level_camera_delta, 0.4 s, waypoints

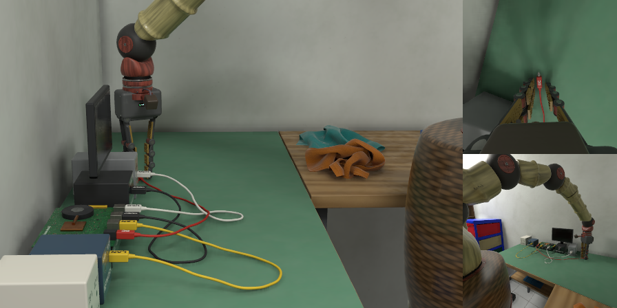R -199 408 1398, 0 100 0, 87 0 49, 25. Base. Camera 432, 0 26 97, 100 0 0

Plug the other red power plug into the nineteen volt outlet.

R500500500500501500475 B500500500
